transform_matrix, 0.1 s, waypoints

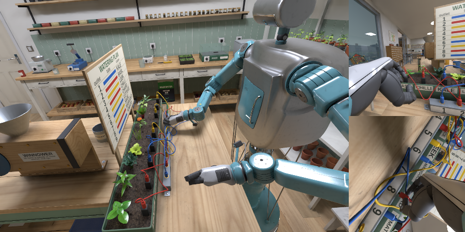R 545 -204 62, 65 -72 -24, 74 67 -1, 0, tips 17 36 107, 18 58 109, 7 45 64. L 443 334 170, 63 -43 -65, -76 -50 -41, 12, tips 17 -28 106, 17 -66 108, 6 -44 74. Base. Camera 481 696 652, 1 -84 -54, -100 3 -7
right matrix: -0.167 0.745 0.646 0.545 0.175 0.667 -0.724 -0.204 -0.970 -0.008 -0.242 0.062; gripper: 0.000; thumb: 0.017 0.036 0.107; index: 0.018 0.058 0.109; middle: 0.007 0.045 0.064
left matrix: 0.150 -0.762 0.630 0.443 -0.750 -0.503 -0.429 0.334 0.644 -0.408 -0.647 0.170; gripper: 0.012; thumb: 0.017 -0.028 0.106; index: 0.017 -0.066 0.108; middle: 0.006 -0.044 0.074
base: 0.000 0.000 0.000

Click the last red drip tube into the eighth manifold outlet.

right matrix: -0.165 0.745 0.647 0.545 0.178 0.667 -0.723 -0.203 -0.970 -0.004 -0.242 0.061; gripper: 0.007; thumb: 0.018 0.031 0.106; index: 0.018 0.062 0.108; middle: 0.006 0.045 0.072
left thumb: 0.017 -0.027 0.106; middle: 0.006 -0.044 0.073
